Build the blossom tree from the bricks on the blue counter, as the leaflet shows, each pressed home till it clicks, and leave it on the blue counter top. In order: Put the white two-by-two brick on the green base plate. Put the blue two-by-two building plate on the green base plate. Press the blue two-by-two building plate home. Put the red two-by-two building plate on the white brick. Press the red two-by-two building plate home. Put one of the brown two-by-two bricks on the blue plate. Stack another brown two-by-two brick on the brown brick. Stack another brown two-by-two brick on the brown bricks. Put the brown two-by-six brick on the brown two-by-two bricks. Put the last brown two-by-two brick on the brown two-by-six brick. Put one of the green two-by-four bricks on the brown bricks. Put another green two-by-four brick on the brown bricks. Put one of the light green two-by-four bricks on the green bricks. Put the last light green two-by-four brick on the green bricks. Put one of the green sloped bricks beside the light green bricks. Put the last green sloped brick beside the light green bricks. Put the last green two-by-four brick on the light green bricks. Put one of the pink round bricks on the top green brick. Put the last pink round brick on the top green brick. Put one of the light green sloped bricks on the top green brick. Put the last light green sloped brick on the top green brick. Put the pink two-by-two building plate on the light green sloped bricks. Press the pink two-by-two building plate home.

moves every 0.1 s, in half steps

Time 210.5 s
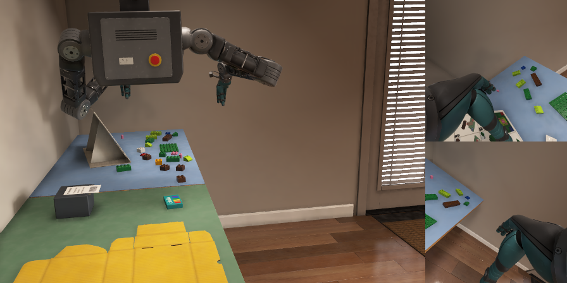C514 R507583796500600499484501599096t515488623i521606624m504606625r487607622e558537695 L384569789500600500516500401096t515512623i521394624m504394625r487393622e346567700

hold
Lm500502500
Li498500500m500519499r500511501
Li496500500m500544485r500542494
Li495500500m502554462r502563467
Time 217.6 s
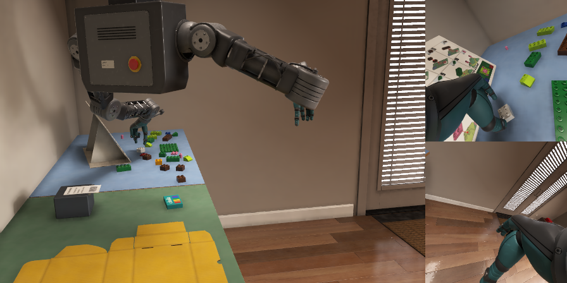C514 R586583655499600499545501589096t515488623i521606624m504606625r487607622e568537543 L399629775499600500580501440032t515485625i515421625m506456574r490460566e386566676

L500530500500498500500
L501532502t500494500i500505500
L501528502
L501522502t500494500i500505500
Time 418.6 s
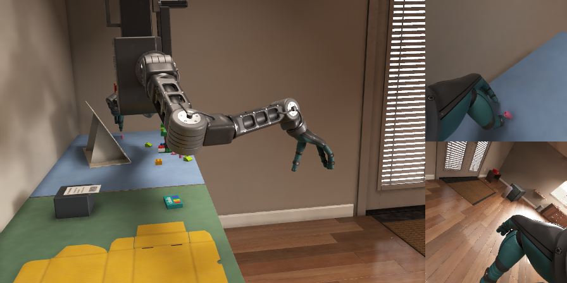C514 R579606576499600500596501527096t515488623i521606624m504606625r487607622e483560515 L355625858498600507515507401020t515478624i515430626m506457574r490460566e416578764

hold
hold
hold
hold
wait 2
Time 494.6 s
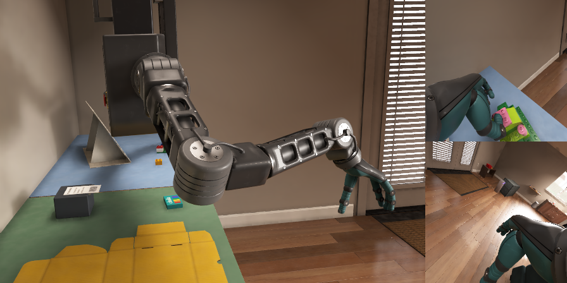C514 R593606491499600500596501527096t515488623i521606624m504606625r487607622e497560429 L434600792512599500494501400025t516481606i517426607m506456574r490460566e399556682

L497516495
L496520493
L495524491
L494528490
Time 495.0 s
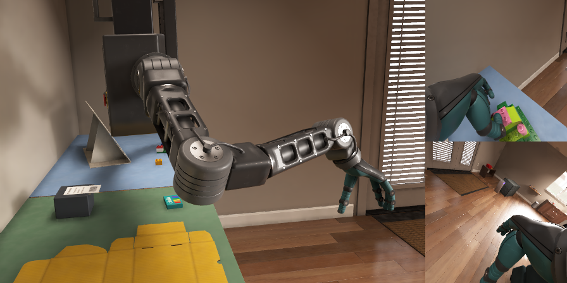C514 R592606491499600500596501527096t515488623i521606624m504606625r487607622e497560429 L433601792512599500494501400024t516480606i517426607m506456574r490460566e399557681

L491530489t501502501
L491532489
hold
Lt500503502
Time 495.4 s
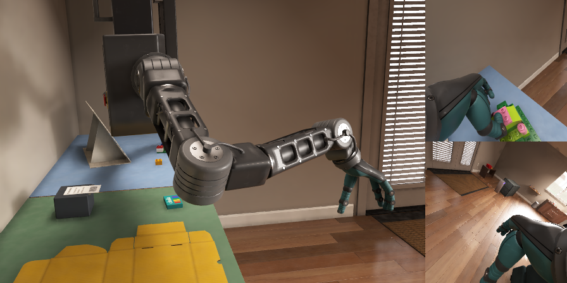C514 R592606491499600500596501527096t515488623i521606624m504606625r487607622e497560429 L433601792513599499493500400024t518479605i517426607m506456574r490460566e398557681

Lt499503502
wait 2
L496520493501500502500
L499510498t498504502
L501500502
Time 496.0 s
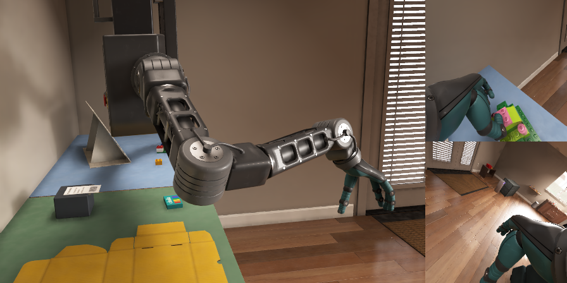C514 R593606491499600500596501527096t515488623i521606624m504606625r487607622e497560429 L433601792512599499493500400026t517481606i517426607m506456574r490460566e399557682

L501490502t498503502e497492502
L501470502e492486502
L498442501t499505503i499494504
L487412489t500508510i499486516
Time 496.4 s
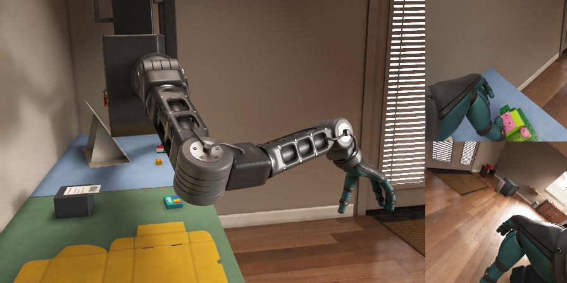C514 R593606491499600500596501527096t515488623i521606624m504606625r487607622e497560429 L433593792512599500493501400032t515486610i516422611m506456574r490460566e398554682

L468394475t500511514i499489515
L440402452t500507511
L422422437i500498502
L412450429e444518447
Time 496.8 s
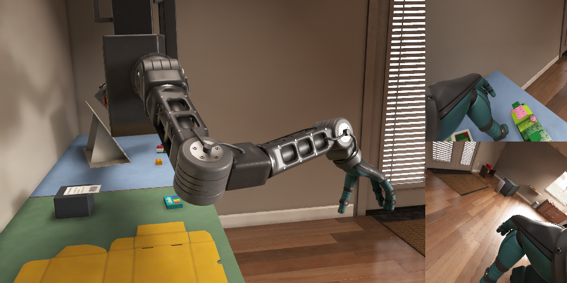C514 R593606491499600500596501527096t515488623i521606624m504606625r487607622e497560429 L421574783512599500493501400046t515495623i515412624m506456574r490460566e391555677

L420472434t500501500e460528449
L441500454e482534462
L467518473t500501500e497532476
L488520488e500518488
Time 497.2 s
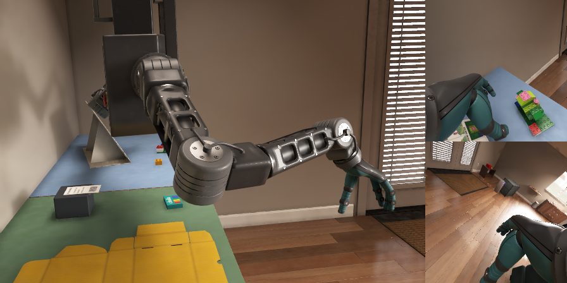C514 R593606491499600500596501527096t515488623i521606624m504606625r487607622e497560429 L411574774512599500493501400047t515496623i515411624m506456574r490460566e386561669

hold
L500502500
hold
hold
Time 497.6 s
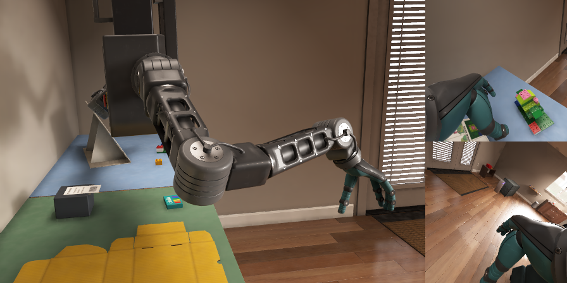C514 R593606491499600500596501527096t515488623i521606624m504606625r487607622e497560429 L411575774512599500493501400047t515495623i515411624m506456574r490460566e386562668

hold
hold
hold
hold
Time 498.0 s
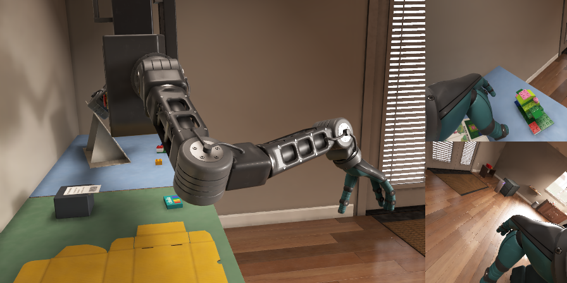C514 R593606491499600500596501527096t515488623i521606624m504606625r487607622e497560429 L411575774512599500493501400047t515495623i515411624m506456574r490460566e386562668

done
